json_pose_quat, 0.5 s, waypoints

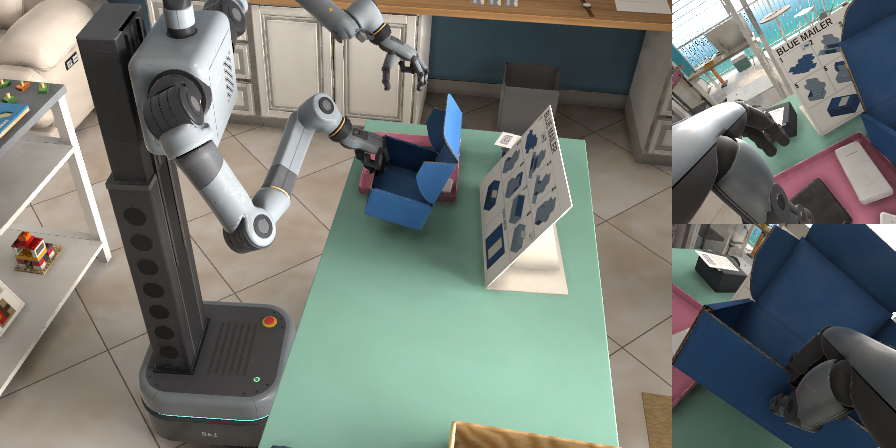R 482 31 944, 17 4 -99, 99 -4 16, 0, tips 17 41 123, 24 54 125, 6 54 124, -14 43 56. L 547 293 1038, 7 -19 -98, -100 6 -8, 70, tips 17 -3 123, 28 -90 124, 6 -90 125, -13 -40 66. Base. Camera 537 -1446 1985, -8 77 -64, 100 9 -2
{"right": {"position": [0.482, 0.031, 0.944], "rotation": [0.042, 0.718, 0.691, 0.075], "gripper": 0.000, "thumb": [0.017, 0.041, 0.123], "index": [0.024, 0.054, 0.125], "middle": [0.006, 0.054, 0.124], "ring": [-0.014, 0.043, 0.056]}, "left": {"position": [0.547, 0.293, 1.038], "rotation": [0.040, 0.681, -0.726, 0.092], "gripper": 0.070, "thumb": [0.017, -0.003, 0.123], "index": [0.028, -0.090, 0.124], "middle": [0.006, -0.090, 0.125], "ring": [-0.013, -0.040, 0.066]}, "base": [0.000, 0.000, 0.000]}

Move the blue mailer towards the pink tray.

{"right": {"position": [0.481, 0.032, 0.944], "rotation": [0.044, 0.718, 0.691, 0.076], "thumb": [0.022, 0.064, 0.112], "index": [0.022, 0.036, 0.116], "middle": [0.006, 0.040, 0.115], "ring": [-0.013, 0.043, 0.056]}, "left": {"position": [0.546, 0.294, 1.039], "rotation": [0.042, 0.684, -0.722, 0.095], "thumb": [0.017, -0.004, 0.123], "index": [0.028, -0.091, 0.124]}, "base": [0.000, 0.000, -0.178]}
